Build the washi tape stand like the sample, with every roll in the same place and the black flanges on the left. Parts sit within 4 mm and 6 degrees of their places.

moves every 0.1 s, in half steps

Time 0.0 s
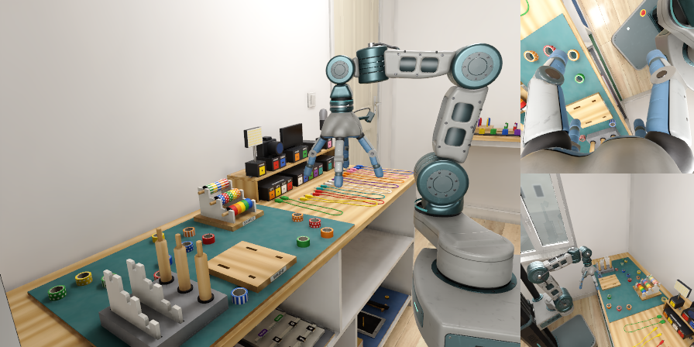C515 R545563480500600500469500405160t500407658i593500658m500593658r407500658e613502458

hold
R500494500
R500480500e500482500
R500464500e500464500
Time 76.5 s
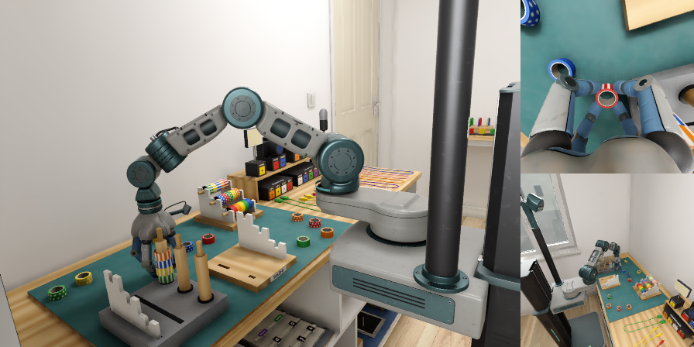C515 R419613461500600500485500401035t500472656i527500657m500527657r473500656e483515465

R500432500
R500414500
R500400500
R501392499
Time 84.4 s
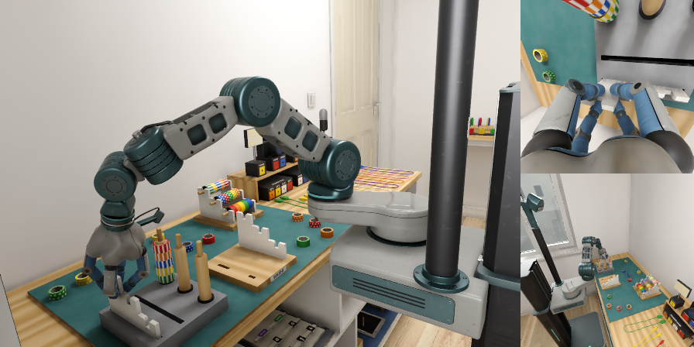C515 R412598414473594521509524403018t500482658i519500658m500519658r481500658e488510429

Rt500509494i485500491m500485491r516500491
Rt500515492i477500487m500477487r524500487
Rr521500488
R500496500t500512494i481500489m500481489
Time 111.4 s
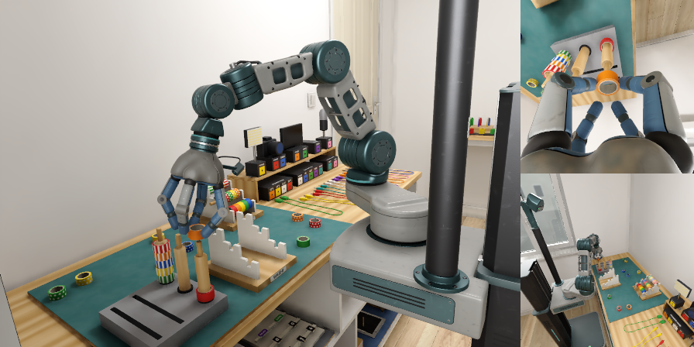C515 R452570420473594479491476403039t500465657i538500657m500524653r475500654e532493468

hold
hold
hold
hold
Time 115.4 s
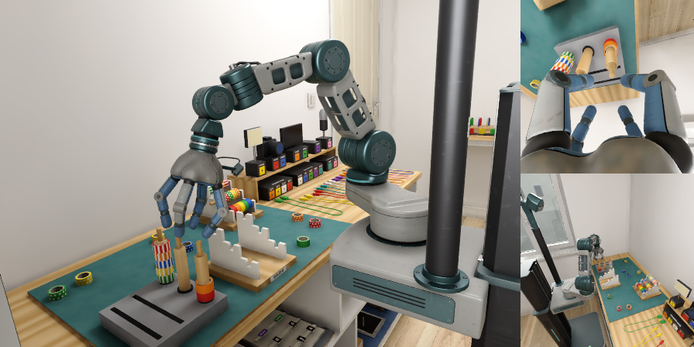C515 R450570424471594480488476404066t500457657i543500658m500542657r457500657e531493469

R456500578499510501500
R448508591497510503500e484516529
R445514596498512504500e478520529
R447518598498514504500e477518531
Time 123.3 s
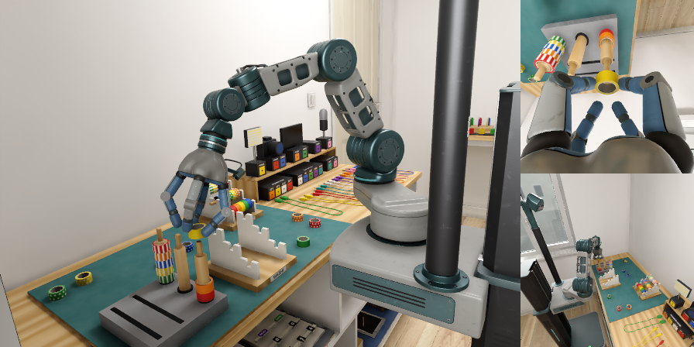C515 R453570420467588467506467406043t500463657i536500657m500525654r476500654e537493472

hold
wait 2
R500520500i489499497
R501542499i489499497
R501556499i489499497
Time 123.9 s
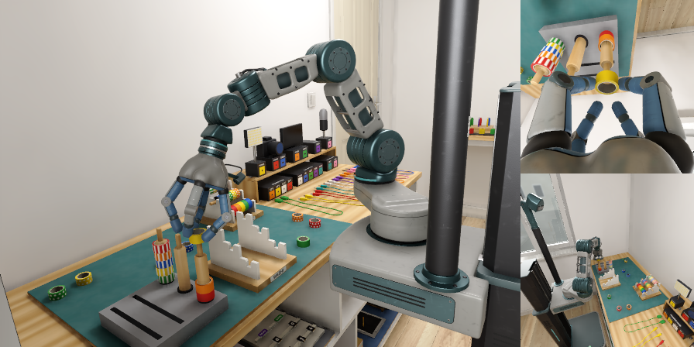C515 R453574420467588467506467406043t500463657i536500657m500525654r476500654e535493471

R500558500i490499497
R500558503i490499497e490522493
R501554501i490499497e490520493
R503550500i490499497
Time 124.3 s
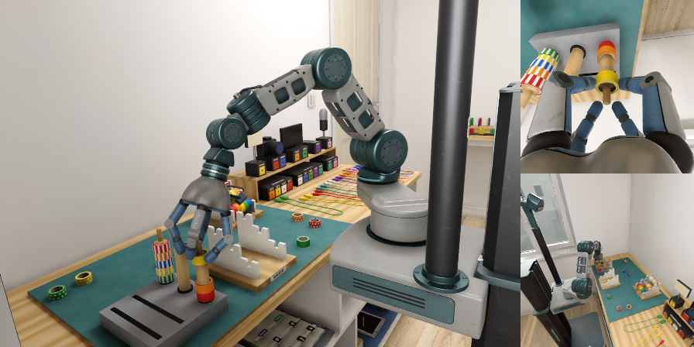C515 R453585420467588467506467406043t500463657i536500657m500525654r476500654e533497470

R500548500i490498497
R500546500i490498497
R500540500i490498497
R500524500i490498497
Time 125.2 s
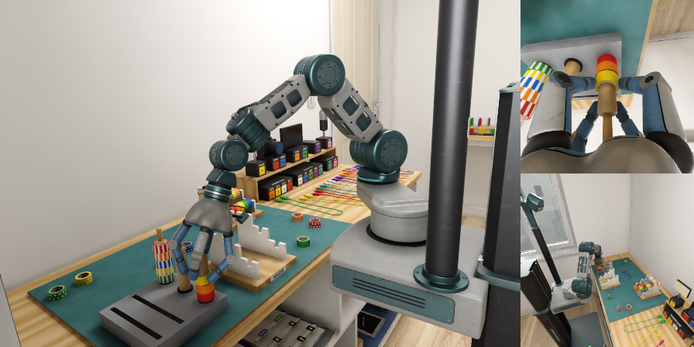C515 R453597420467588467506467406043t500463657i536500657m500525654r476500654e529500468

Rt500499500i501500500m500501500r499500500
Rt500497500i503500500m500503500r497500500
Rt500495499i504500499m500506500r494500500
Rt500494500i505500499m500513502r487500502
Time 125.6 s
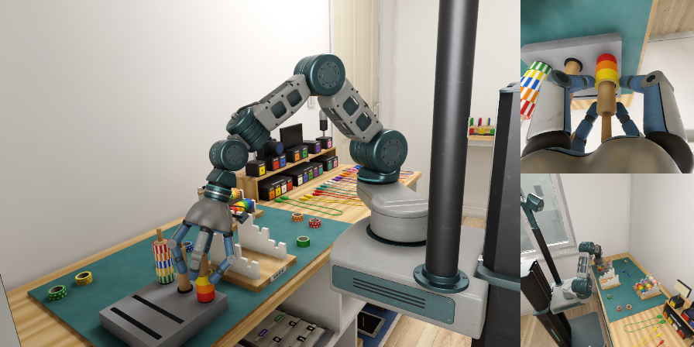C515 R453597420467588467506467406051t500459657i540500657m500529654r472500654e529500468

Rt500494501i505500500m500513503r486500503
Rt500499501i502500501m500511503r488500503
R500496500t500502501m500507502
R500482500r496500501
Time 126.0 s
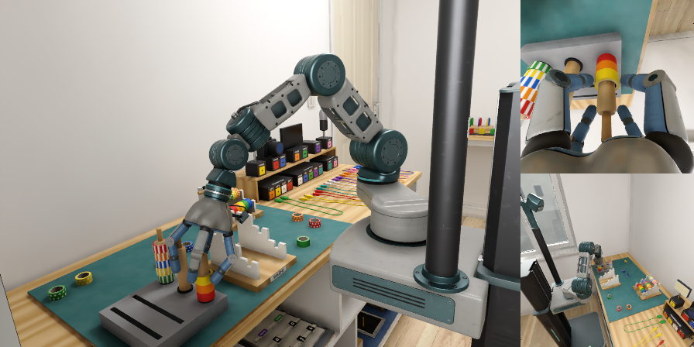C515 R453596420467588467506467406065t500457658i543500658m500541657r459500657e529500468

R500460500t500501500
R500430500
R500408500
R500404500
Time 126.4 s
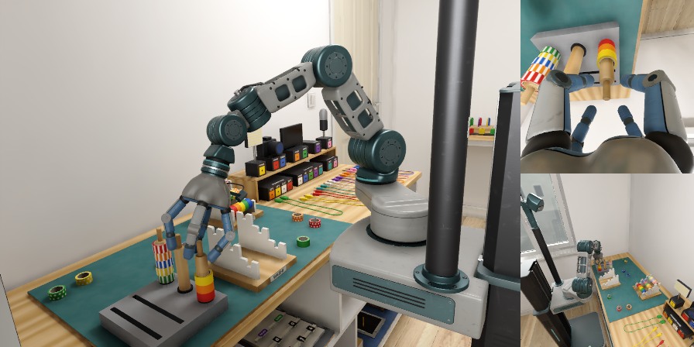C515 R453583420467588467506467406066t500457658i543500658m500542657r458500657e533496470

R503416503
R514446517501500499500
R529480536
R545508556503500497500
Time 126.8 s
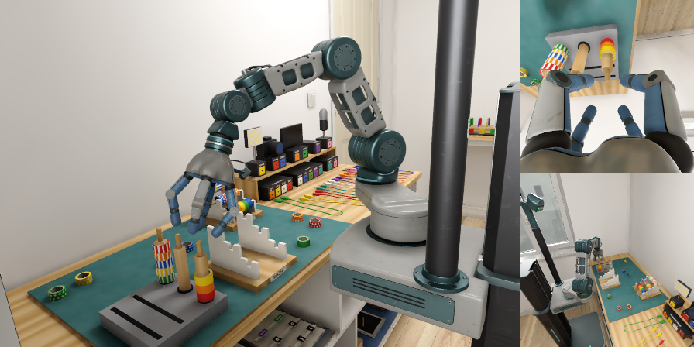C515 R457571426467589467506467406066t500457658i543500658m500542657r458500657e540492473

R558526572503500497500
R565532582503500497500e562492524
R570532585503500497500e562494521
R570532585504500496500e558492520
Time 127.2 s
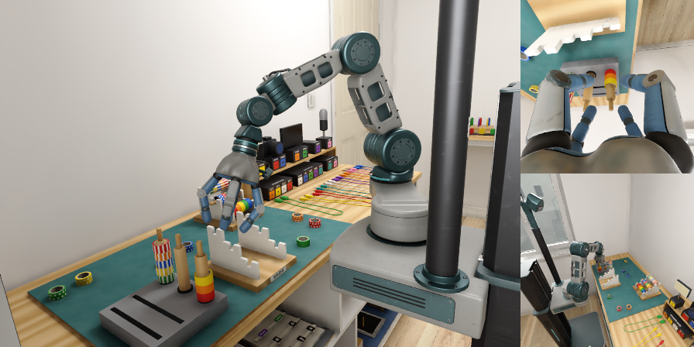C515 R471578443469590469505469405066t500457658i543500658m500542657r458500657e552489478

R567534585e553492518
R566534586503500494500e549494517
R570534585
R567534585504500496500
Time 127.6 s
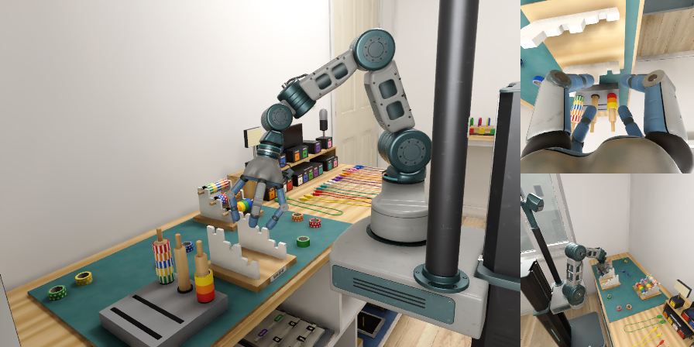C515 R486585461471591471504471404066t500457658i543500658m500542657r458500657e564488482

R566532584
R567532585504500496500
R567532585503500494500
R569534584503500494500
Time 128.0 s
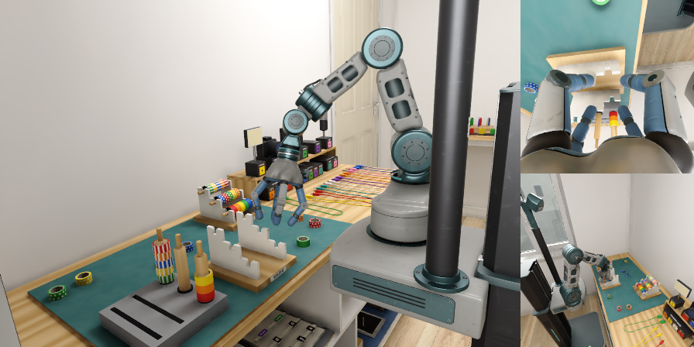C515 R500592479473593473504473404066t500457658i543500658m500542657r458500657e571487485

R569534584504500496500
R565532579
R555530569503500497500
R537530548
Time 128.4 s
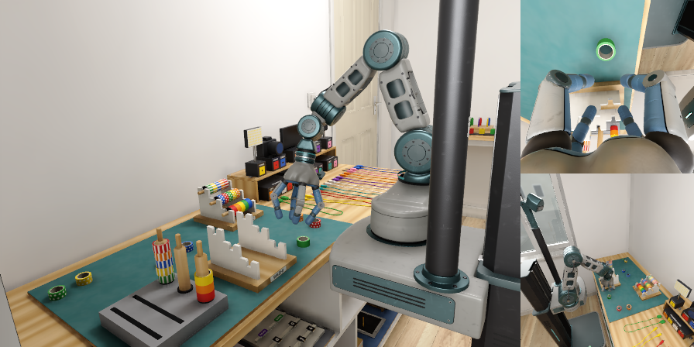C515 R513599495475593475504475403066t500457658i543500658m500542657r458500657e575488489

R519528526503500497500e496512510
R507520510
hold
hold
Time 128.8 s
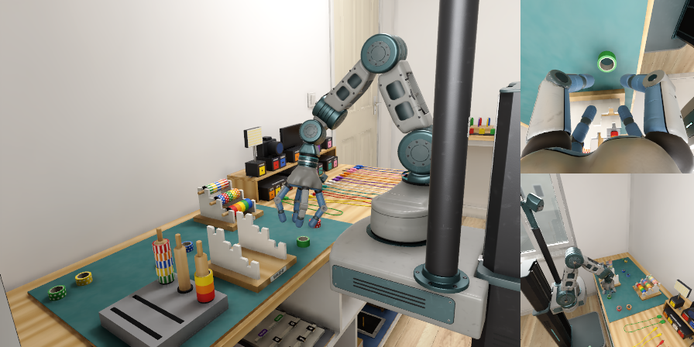C515 R515602497476594476503476403066t500457658i543500658m500542657r458500657e574490490

hold
hold
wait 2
R500516500t500498500i502500500m500503500r497500500
R500534500
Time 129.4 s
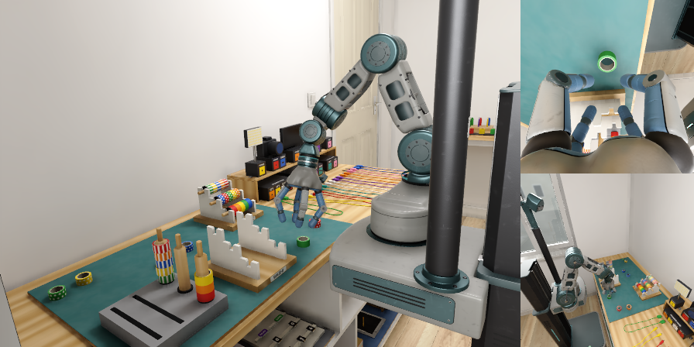C515 R514603497476594476503476403067t500457658i543500658m500542657r457500657e574490491

R500552500
R501558499
R501552499
R500538500500500500500
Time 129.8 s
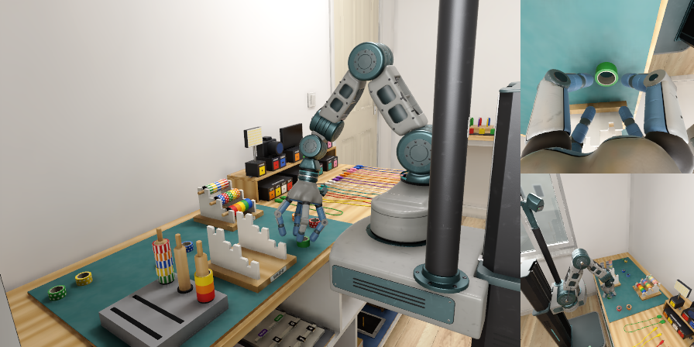C515 R515615497476594476504476403071t500455658i545500658m500545657r455500657e567495496

R500520500
hold
R500500500
hold
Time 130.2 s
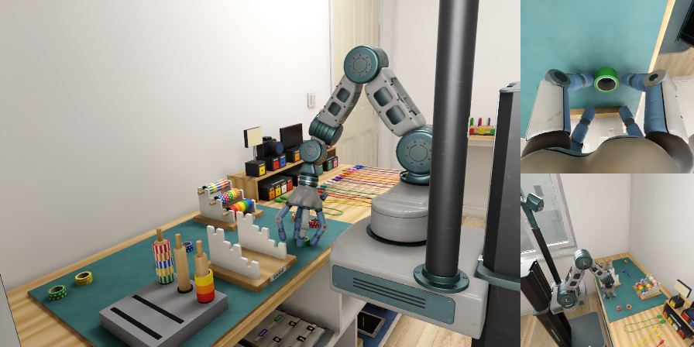C515 R515617497476594476504476403071t500455658i545500658m500545657r455500657e565496497

Rt500506500i494500500m500494500r505500500
Rt500511500m500489500r511500500
Rt500505500i494500500
Rt500502500i498500500m500495500r504500500
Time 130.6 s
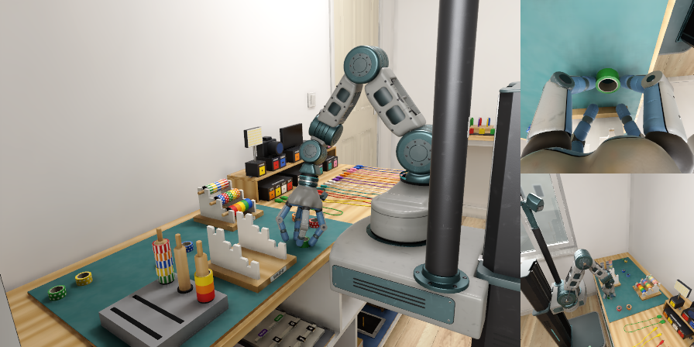C515 R514617497476594476504476403055t500462658i541500658m500537657r463500657e565496497

Rt500502499i497500499
Rt500507499i493500498m500496499r504500499
Rt500509497i488500496m500491497r509500497
Rt500510497i486500496m500489496r511500496
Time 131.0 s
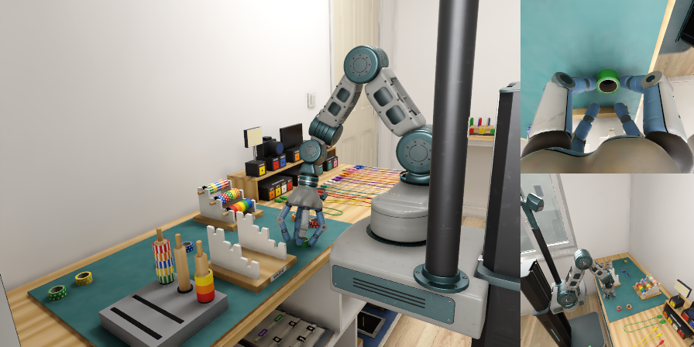C515 R514617497476594476504476403046t500465657i539500657m500530656r469500656e565496497

R500498500t500508497i486500496m500492497
R500484500
R499464499t500506498m500499500r501500500
R493438490500504500500
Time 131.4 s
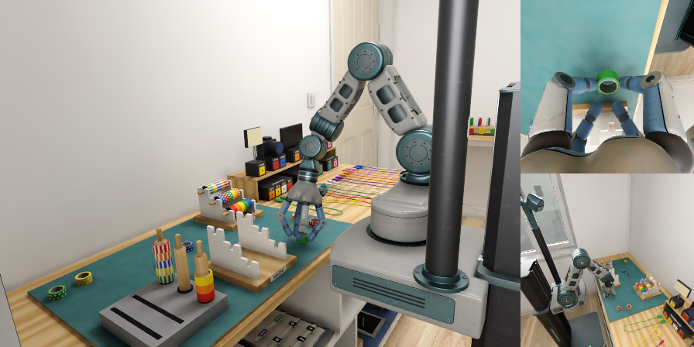C515 R514612496476594476503476403040t500466657i538500657m500525654r474500654e567494495

R483422480500506500500
R466426458500506500500
R450440439500506500500
R439452428499508499500
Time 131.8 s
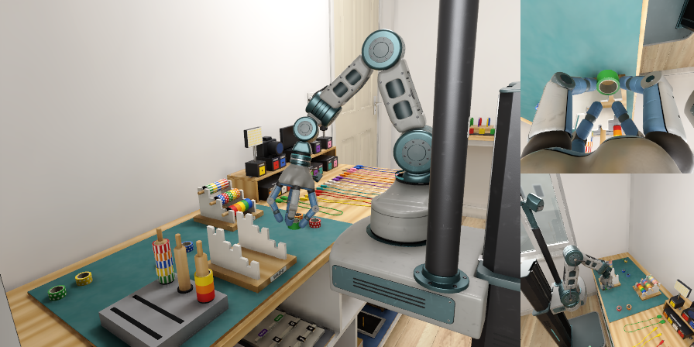C515 R506597487474594477498476403040t500466657i538500657m500525654r474500654e573488487

R435460424499508499500
R433464421500506500500e479500478
R435466421500506500500
R437464419500508500500
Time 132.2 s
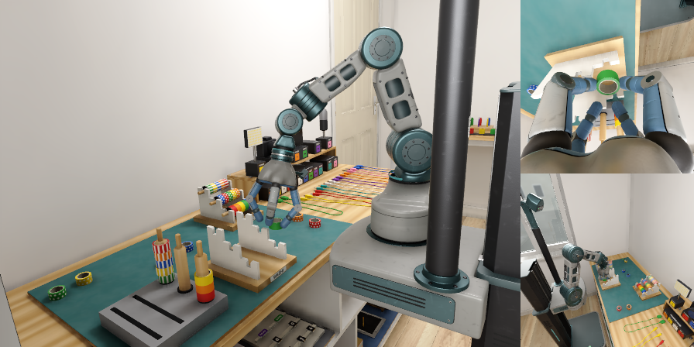C515 R494591472474594479493476403040t500466657i538500657m500525654r474500654e569487483

R434464422499508501500
R434464422499506501500
R435464421499506501500
R435464421501506501500
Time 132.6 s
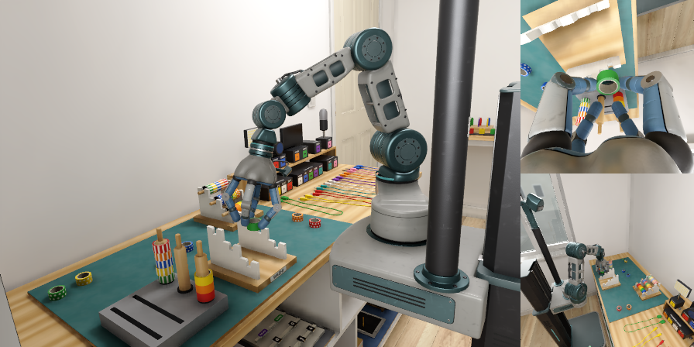C515 R480583455473594479488476404040t500466657i538500657m500525654r474500654e560488480

R435466421501506501500
R435466421500506500500
R434464422499508501500e443516472
R434464422499508501500
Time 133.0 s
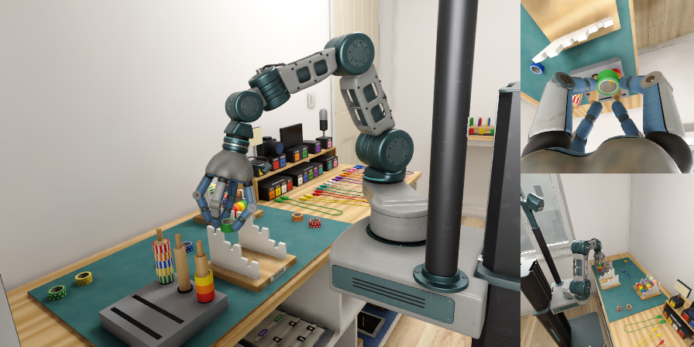C515 R464574437472594481483476405040t500466657i538500657m500525654r474500654e548490475

R437466422500506503500
R441470429501506501500
R452476441500506500500
R468494461
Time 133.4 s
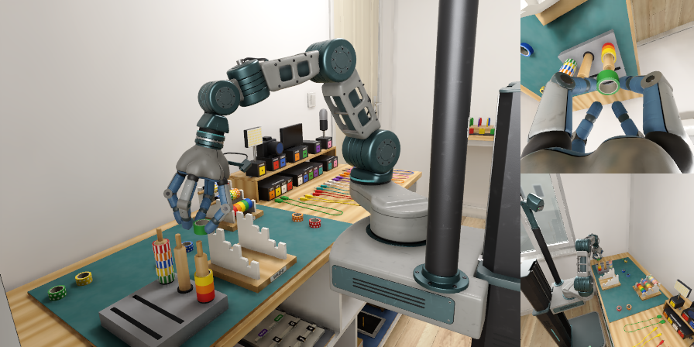C515 R453568422471594483479476405040t500466657i538500657m500525654r474500654e535493468

R483510480499502501500
R493512493
hold
hold
hold
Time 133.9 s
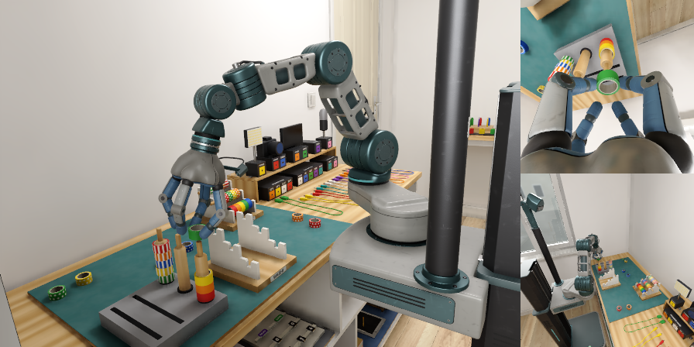C515 R452570421471594482478476406040t500466657i538500657m500525654r474500654e533494466

Ri487501496
Ri487501496
Ri487501496
Ri487501496
Ri487501496
Ri487501496
R500502500i487502496
R499520501i487502496
R499542501i487502496
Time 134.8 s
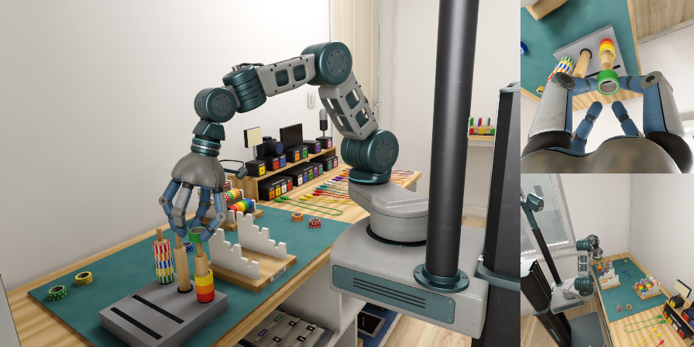C515 R452573421471594482478476406040t500466657i538500657m500525654r474500654e532494466

R500556503i487502496
R500558503i487502496
R500556503i487502496
R499552501i487502496e490518493
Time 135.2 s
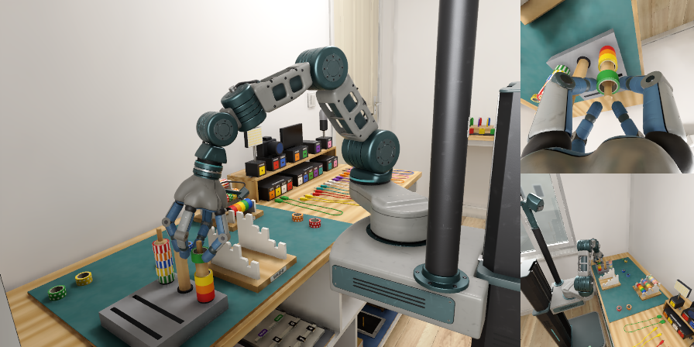C515 R451585421471594482478476406040t500466657i538500657m500525654r474500654e530497465

R500546500t500505499i487502496e492520491
R503538500i487502496
R500522500i487502496
Rt500506498i487502496
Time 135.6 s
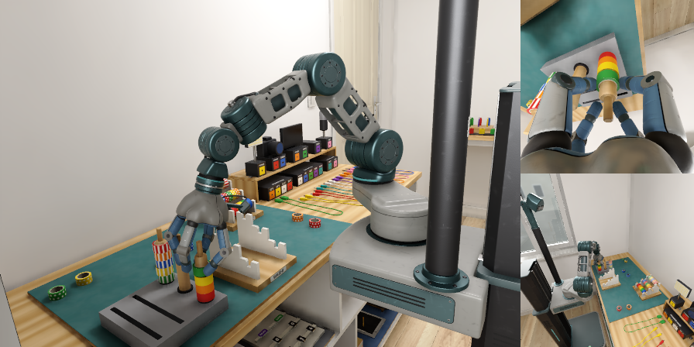C515 R451592421470594482478475406041t500465657i537500657m500525654r474500654e528500464

Ri487502496
R501500501i487502496
Rt500505499i490501497
R500500500t500502500i497500499
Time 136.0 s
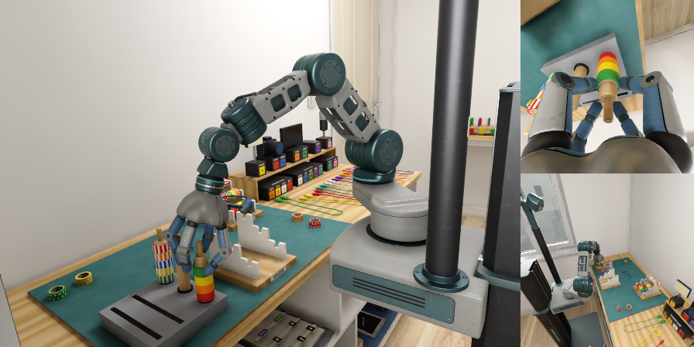C515 R451592421470594482478475406041t500465657i538500657m500525654r474500654e528500464

Rt500499500i501500500m500501500r499500500
Rt500497500i503500500m500503500r497500500
Rt500495500i504500500m500506501r494500501
Rt500493500i506500500m500513502r488500502
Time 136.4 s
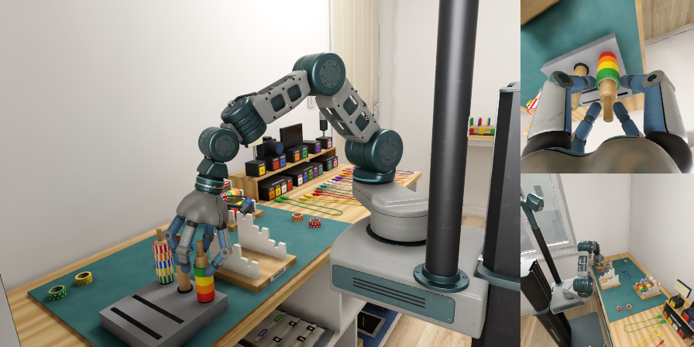C515 R451592421470594482478475406049t500460657i542500657m500528654r471500654e528500464

Rt500494500i506500500m500513503r488500503
Rt500498500i502500500m500511502r490500502
R500496500i498500500m500507502r494500502
R500482500m500504501r496500501
